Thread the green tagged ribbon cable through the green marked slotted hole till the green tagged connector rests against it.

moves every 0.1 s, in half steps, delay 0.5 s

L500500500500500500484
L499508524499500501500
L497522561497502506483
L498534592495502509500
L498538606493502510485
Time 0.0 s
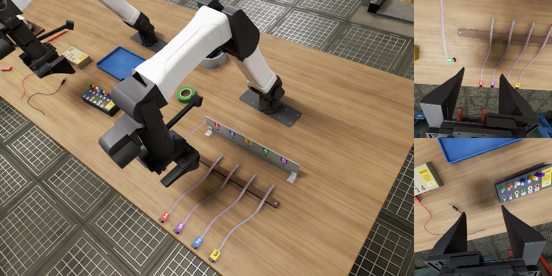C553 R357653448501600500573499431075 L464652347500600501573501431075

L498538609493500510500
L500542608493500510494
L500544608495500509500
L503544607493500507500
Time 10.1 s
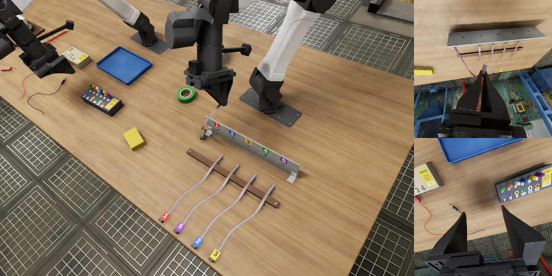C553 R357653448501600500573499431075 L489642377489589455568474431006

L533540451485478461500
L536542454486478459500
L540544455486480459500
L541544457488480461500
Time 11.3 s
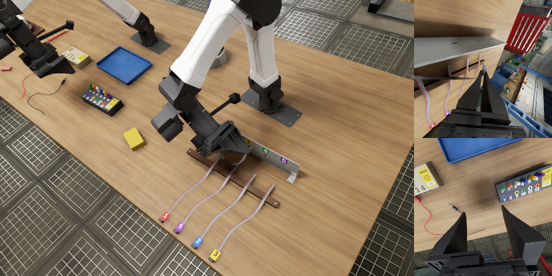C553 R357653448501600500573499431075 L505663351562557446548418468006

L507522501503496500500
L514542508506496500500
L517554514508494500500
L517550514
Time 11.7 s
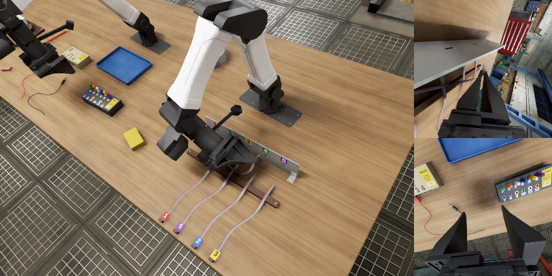C553 R357653448501600500573499431075 L508666349568550447542414472006

L509532511503498500500
L505516513500500503500
L505506513500500503500
L505504513
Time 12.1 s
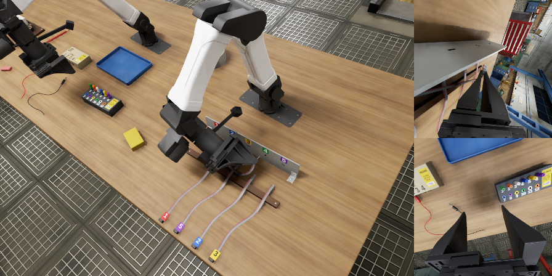C553 R357653448501600500573499431075 L509670350569551448542414471006

L502502510
L500500506
hold
hold
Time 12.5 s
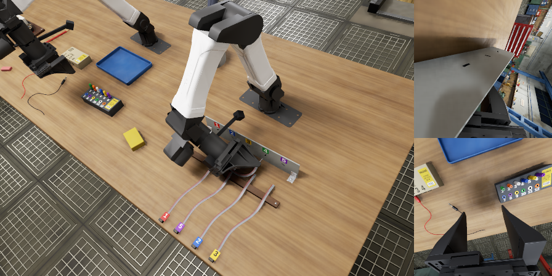C553 R357653448501600500573499431075 L510674351569552449542414470006

L497502503
hold
hold
L502500504
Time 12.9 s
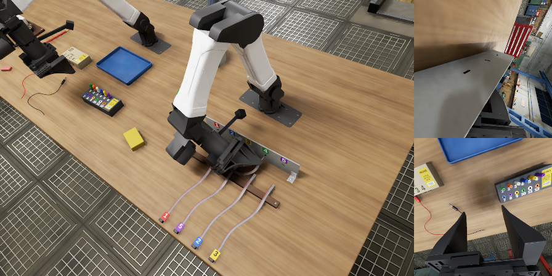C553 R357653448501600500573499431075 L511674353569552449542414470006

L504500507
L504500507
L503500508499500504500
L504500504
L509498503499498501500
L508498500
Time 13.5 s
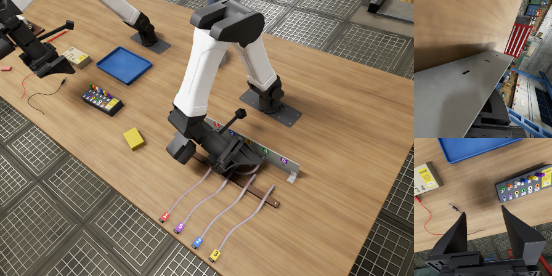C553 R357653448501600500573499431075 L511674353569552449542414470006

hold
L507498501
hold
L506498508500500500500
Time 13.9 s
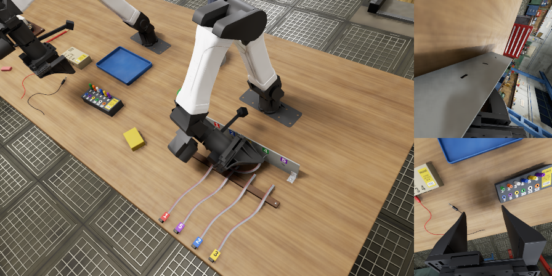C553 R357653448501600500573499431075 L513674354569552449543415470006

L506500517503500500500
L509500522
L512500522
L509498517
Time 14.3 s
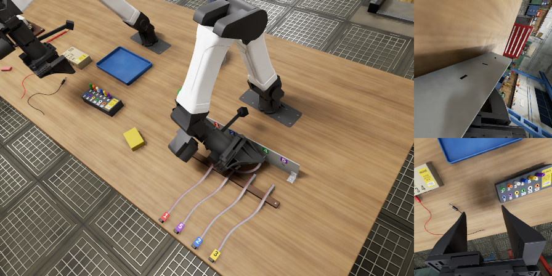C553 R357653448501600500573499431075 L513673354569552449543415471006

hold
hold
hold
hold
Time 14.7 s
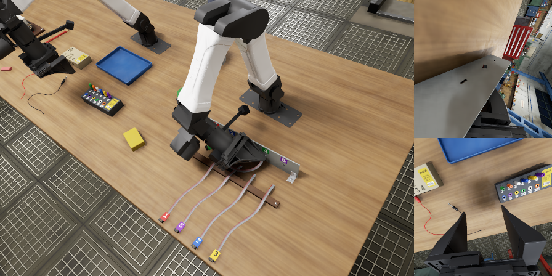C553 R357653448501600500573499431075 L514674356569552450543415470006

hold
hold
hold
L502498504500500500520
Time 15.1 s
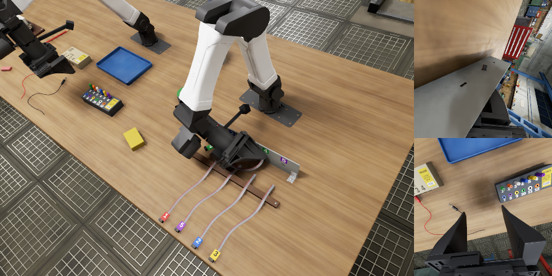C553 R357653448501600500573499431075 L514674356569552450543415470006

L499496501
L485484505500500503500
L470470508502502507500
L470460505507504515500
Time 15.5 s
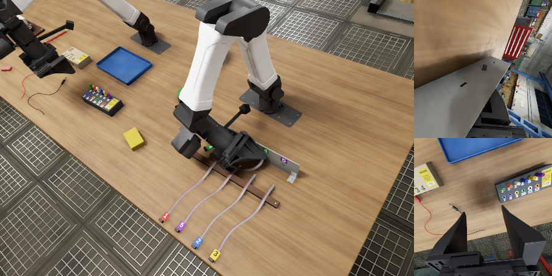C553 R357653448501600500573499431075 L514674356569552450543415470006

L480460498512508525500
L489462497516514532500
L491464495516518535497
L496472496516518538500
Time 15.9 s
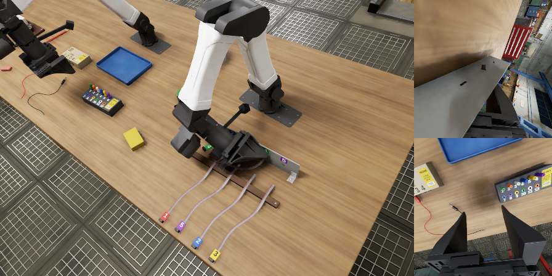C553 R357653448501600500573499431075 L514673357569552450543415470026

L500480500516520538500
L504484501516522538500
L507486504515524536500
L511488505514526535500
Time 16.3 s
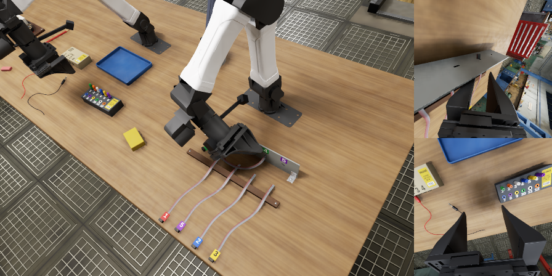C553 R357653448501600500573499431075 L510666357558565450552424462024

L516492507512528534497
L520494511513528532500
L523496514515528531500
L520492511513528532500
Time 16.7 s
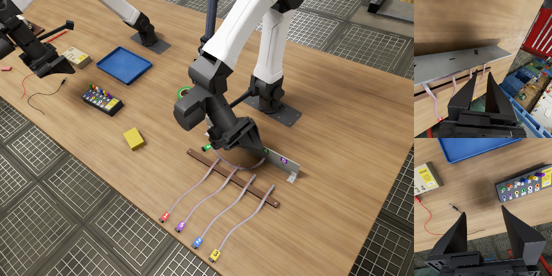C553 R357653448501600500573499431075 L510662356536580452562441449023

L519488509512528534500
L519490512512526534500
L517494514514524535497
L516496512515522536500
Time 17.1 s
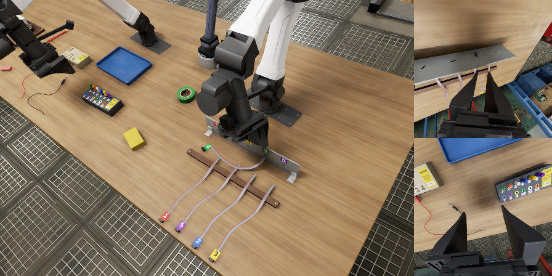C553 R357653448501600500573499431075 L513660357512588455563458435020

L512496508514518538500
L511500505512514539500
L511508505512512542500
L510512507512510542500
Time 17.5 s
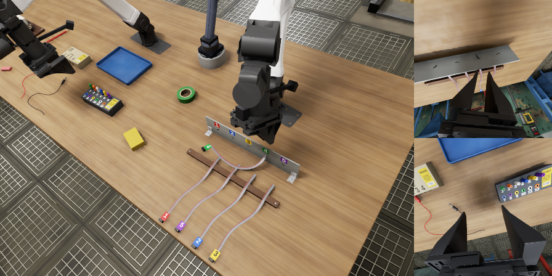C553 R357653448501600500573499431075 L516659359485592464557478421017

L509516505512508542500
L507518504509506542500
L504522504511502544500
L499526504511498544500
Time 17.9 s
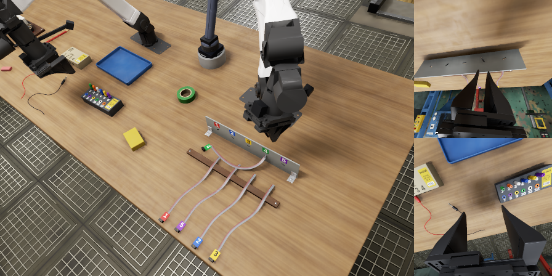C553 R357653448501600500573499431075 L519660361461589474552498415017

L494530503514494544497
L493532499509490539497
L491534497508486535500
L489532500506484531500
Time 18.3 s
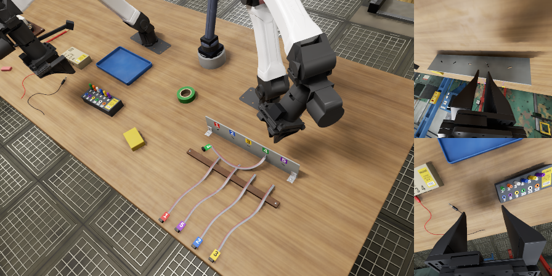C553 R357653448501600500573499431075 L520663363442580482548515413017

L487528499506486525500
L490518499503490517500
hold
L499506499
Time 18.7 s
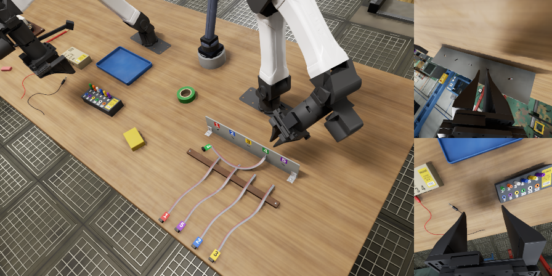C553 R357653448501600500573499431075 L519669363425564484545532417014

hold
L497504497497496503500
L488506492494492503500
L481508488490488504500
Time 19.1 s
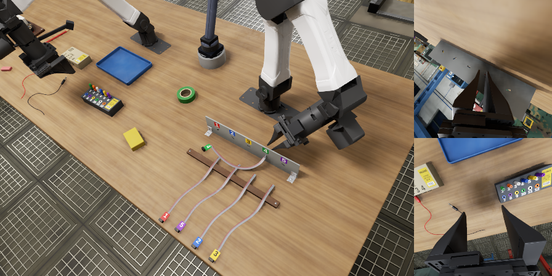C553 R357653448501600500573499431075 L518672363419556481546540421014

L480506483489490503500
L483502483
L488498486
L493498490
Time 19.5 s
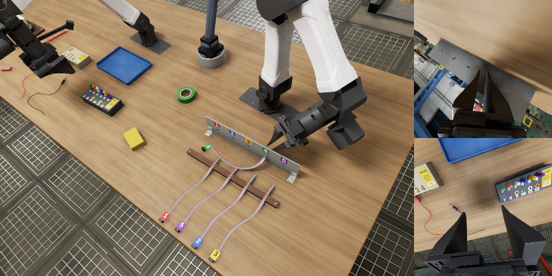C553 R357653448501600500573499431075 L518673363419555480547540421014

L494498492
L496500490497500500486
L503504489
L508506488494500497500
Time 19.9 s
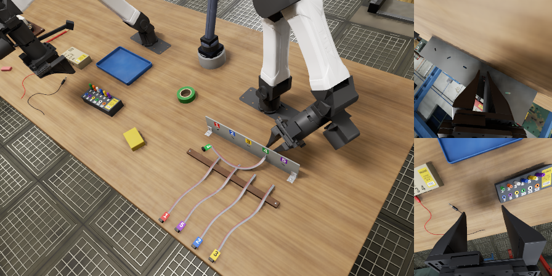C553 R357653448501600500573499431075 L515674360420553474550537422014

L504502496
hold
hold
hold
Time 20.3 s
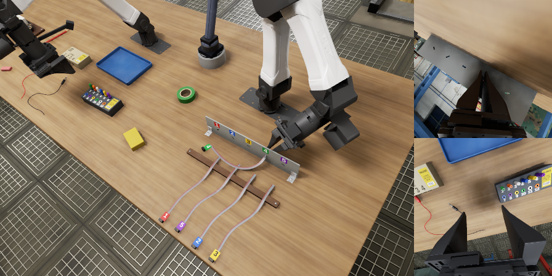C553 R357653448501600500573499431075 L516674359420554473551536422000

hold
hold
hold
hold
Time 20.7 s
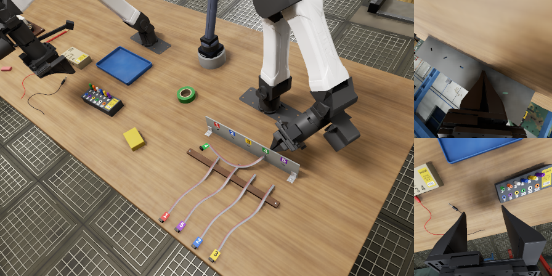C553 R357653448501600500573499431075 L516675359420554473551536422000

hold
L509502503501502499500
L517504511504504496500
L530504521507506490500
